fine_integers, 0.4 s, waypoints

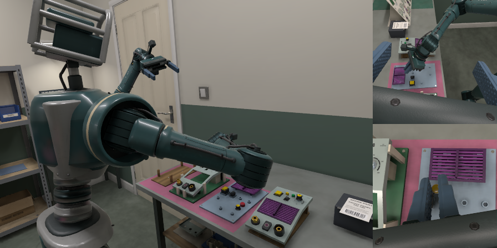R 549 -175 121, 62 16 -77, 26 -97 1, 11. L 423 65 541, -7 -90 -43, -97 17 -19, 110. Base. Camera -222 -725 547, 67 71 -22, 71 -70 -7
54883,-17510,12128,-28582,-3759,-10310,1053,42331,6507,54074,13013,-17566,10398,11000,0,0,0

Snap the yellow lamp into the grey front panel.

59242,-3825,11936,-26908,-7814,-9659,7,42350,6525,54074,13012,-17564,10399,11000,-9,0,0
